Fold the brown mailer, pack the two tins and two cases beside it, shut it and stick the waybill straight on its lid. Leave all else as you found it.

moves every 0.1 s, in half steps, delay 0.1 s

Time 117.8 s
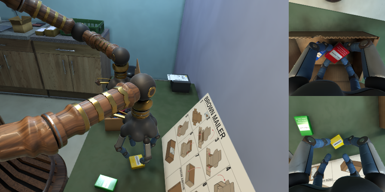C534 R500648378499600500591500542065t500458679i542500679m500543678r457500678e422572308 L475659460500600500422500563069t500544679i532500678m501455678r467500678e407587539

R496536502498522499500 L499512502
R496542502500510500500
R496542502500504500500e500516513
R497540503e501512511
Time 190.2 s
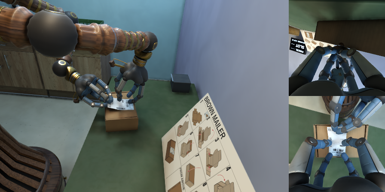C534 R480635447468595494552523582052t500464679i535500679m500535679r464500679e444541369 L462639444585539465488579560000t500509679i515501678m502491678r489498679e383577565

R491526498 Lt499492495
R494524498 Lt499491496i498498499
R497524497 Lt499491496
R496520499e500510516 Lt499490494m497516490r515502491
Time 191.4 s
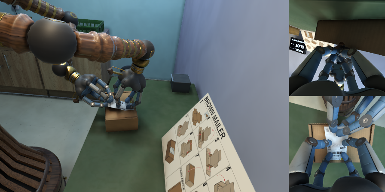C534 R480642447469595495553522582048t500464679i536500679m502532677r467498677e443543369 L462639444585539466488579560004t500512679i515501677m501488678r486499680e383578565

Rm494511505r492505504 L493498496t500507499i510498502
Rm493512505 Lt500506499i512496503r498501500
Rr490505504 L491498498t500504500i511495504m499498501
Rm493512504r490506504 Li499499501
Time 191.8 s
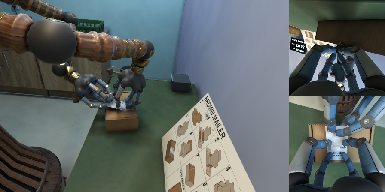C534 R480641447469595495553522582049t500464679i536500679m502533678r468498678e443543369 L461639443585539465488579560017t500521679i524500678m501484678r483500679e383578564

Rm493513505r489506505 L493500499
Rm493514505r488506505 L493500499i495501500
Rm492514505r488507505 L493500499t500498499i495501500
Rr487507505 L490500499t500497499i499500499m500502499r502500499
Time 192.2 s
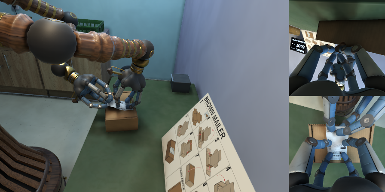C534 R480641447469595495553522582049t500464679i536500679m501533678r467499678e443543369 L461639443585539465488579560020t500523680i522500679m500483679r483500679e383578564

Rm492515505 Lt500493496i494500496m500508496r507500496
Rr486507505 L490500499t500489494i489500493m500513493r512500493
Rm492516505r485507505 L488498498t500488494i488500494m500513493r512500494
Rm491516505 L487498497t500487493i490500495m500511494r510500494
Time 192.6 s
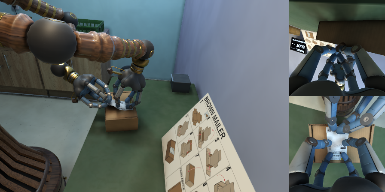C534 R480641447469595495553522582050t500464679i536500679m501533678r467499678e443543369 L460639443585539465488579560013t500522680i517500676m500489676r488500676e383578565

Rm491517505r484508505 L487498497t500491495i498500499m499503498r503498498
Rr483508505 L485498496t500494497i500499500m499500500r500497500
Rm491518505
Rr483508505 Lt500493496i498499499m499502499r502498499
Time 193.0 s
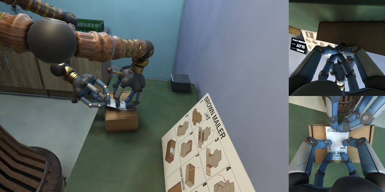C534 R479641447469595494553522582050t500464679i536500679m500534678r467499678e443543369 L459639443585539465488579560011t500521680i515501675m501490675r490502675e382579565

R498518496499500502500m491519505r482508505 Lt500491495i496499498m499504498r504498498
Lt500490495i495500498m499505497r505498498
Rm492519506r482508505 Li495500498m499504497
Rm492519506r482507505 Lt500496498i497499499m499504498r504498499
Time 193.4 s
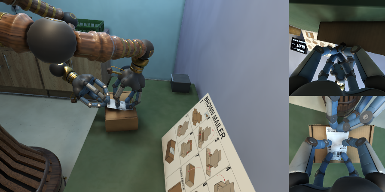C534 R479641447469595494552522582051t500464679i536500679m499535678r466500678e443543369 L459639443585539465488579560007t500517678i514501675m501490676r490502675e382579565

Rm493519506r482507505 L500500500t500502501i501499501m499498500r498498500
L498500499t500505503i503499503m499493503r493498503
L496500499i503499503r493499503
L496500499t500502502
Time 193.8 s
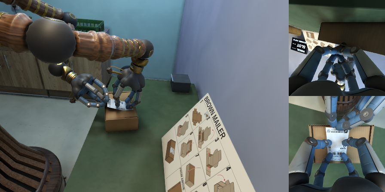C534 R479641447469595494553522582051t500464679i536500679m499535678r465501678e443543369 L458639443585539465488579560008t500515677i515500677m501487676r488500677e382579565

Rm494520506r481506505 L496500499
Rr481506506 L494500498
Rm495520506 L494500498
L494500498
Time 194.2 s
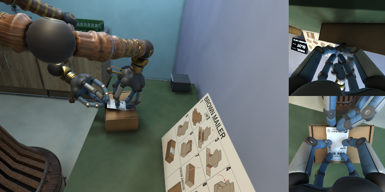C534 R479641447469595494553522582051t500464679i536500679m499535678r465501678e443543369 L457639443585539465488579560014t500517679i517500679m500484678r483500679e382579565

L494500498
Rm495521506r480506506 L494500498
hold
hold
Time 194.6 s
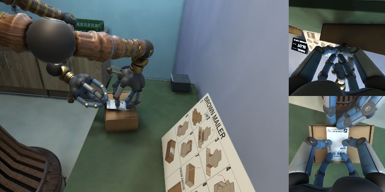C534 R479641447469595494553522582051t500464679i536500679m499535678r465501678e443543369 L455639442585539465488579560014t500517679i517500679m500484678r483500679e381580565

Rm496521506
Rr479505506
hold
Rm496522506
L501502498
Rm497522507r478505506
hold
Rm497523507
Rr478504506
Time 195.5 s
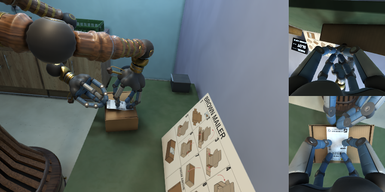C534 R479641447469595494553522582051t500464679i536500679m500535679r465501678e443543369 L455639442585539465488579560014t500517679i517500679m500484678r483500679e381580565

hold
L497500497e506494499
L494500498
L491500498
Rm496524506 L487500497
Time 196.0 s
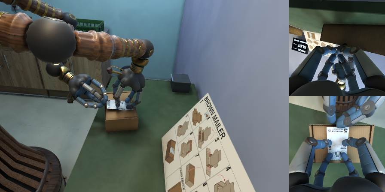C534 R479641447469595494553522582051t500464679i536500679m500535679r464501679e443543369 L455639442585539465488579560014t500517679i517500679m500484678r483500679e382579564

Rr478503506 L474498497
L459494497t500502500i501500500m500498501r498500500
L455486520t500507500i507500500m500492501r493500500e481490526
L464478553t500513500i513500500m500487500r487500500e471466551
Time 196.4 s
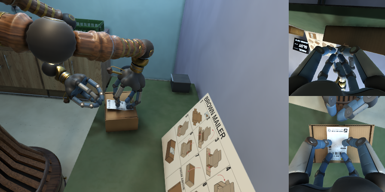C534 R479641447469595494553522582051t500464679i536500679m500535679r464501679e443543369 L449638442585539465488579560015t500518679i517500679m500483678r483500679e380581565

R498510499r478503507 L471472572t500514500i515500500m500485500r485500500e461450566
R498496499499500502500m497525506 L476470579e454444568
R493494496501500490500r479502506 L479470581e449438567
R485500496505500475500m498516503r484502503 L479470579e447436563
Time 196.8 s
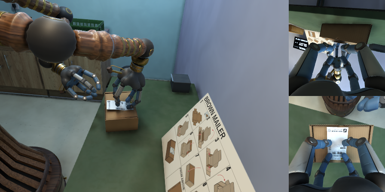C534 R479639447471595494553521582062t500464679i536500679m499546682r456501683e444541367 L441632458585539465488579560046t500533679i532500678m500468679r468500679e368568582

R480502493507500467500m499509501r491501501 L482478550
R478502495507500467500m500503500r496500500
R481508497506500471500m501490498r509499497
R488514498505500478500m502483496r516498495 L500500497
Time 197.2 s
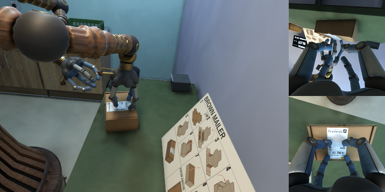C534 R477640446492600498556506583072t500464679i536501679m497556684r446502684e443537357 L439628467585539465488579560048t500534679i534500678m500466679r466500679e363563587

R491520498503500490500m502484496r515498496e498506493
R494524498m502489497r510499497e499514504 L498500499
R496520499500498500500e501512511
Rm501495499r504500499
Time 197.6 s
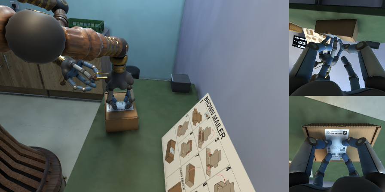C534 R476643447503600501556498583056t500464679i536501679m500539679r461500679e443536353 L439628467585539465488579560048t500534679i534500678m500466679r466500679e363563587

R494502495m501498500r501501500
R494486495t500503499i496499498m501495498r505500498
R475480492t500500501i500499500m500499500r501500500
R451484490
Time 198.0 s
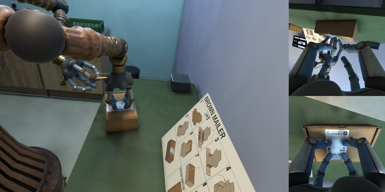C534 R476642447502600501555498583051t500465678i535501678m500536678r464500678e443535353 L439629467585539465488579560048t500534679i534500678m500466679r466500679e363563587

R455500491t500499500m500501501
R481514495r499500501e500504503
R497522497e501510508
R500522500
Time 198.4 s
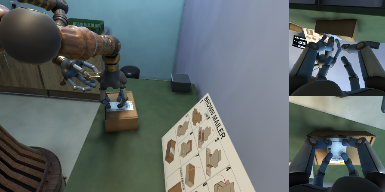C534 R468642445502600501555498583051t500465679i536500678m500536679r465500679e442535350 L438628467585539465488579560048t500534679i534500678m500466679r466500679e363563587

R498514499
hold
R497500497t500499501m499502501
R497480497
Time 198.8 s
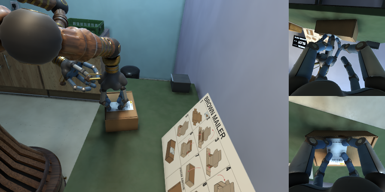C534 R469643445503600500555498583050t500465678i535500678m501535678r465499678e442535351 L439628467585539465488579560048t500534679i534500678m500466679r466500679e363563587

R508454499499500504500r499501501
R522434502499500507500e505468512
R527428505499500507500
R527428505499500507500r501500500
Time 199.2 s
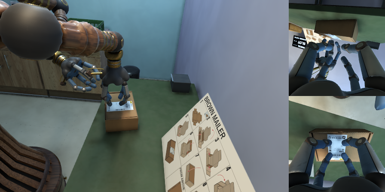C534 R471635446500600500555500583052t500464679i536500678m500536679r464500679e443531351 L439629467585539465488579560048t500534679i534500678m500466679r466500679e363563587

R529428503499500507500
R529432503499500507500e506472524
R517454501
R504480501499500502500
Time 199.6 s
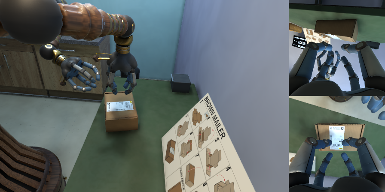C534 R477620447494600499555504583052t500464679i536500678m500536679r464500679e443524353 L439629467585539465488579560048t500534679i534500678m500466679r466500679e363563587

hold
hold
hold
hold
hold
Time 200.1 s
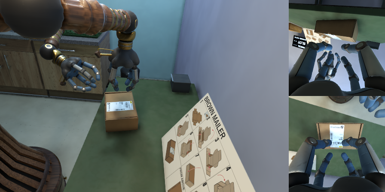C534 R478617447493600498555505583052t500464679i536500678m500536679r464500679e443523354 L439629467585539465488579560048t500534679i534500678m500466679r466500679e363563587

R498500496 L497498497
hold
hold
hold
hold
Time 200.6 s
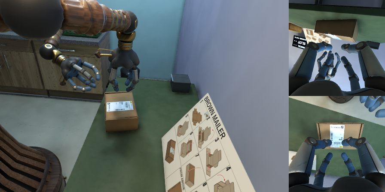C534 R478617447493600498555505583052t500464679i536500678m500536679r464500679e443523354 L439628467585539465488579560048t500534679i534500678m500466679r466500679e363563587

hold
hold
hold
hold
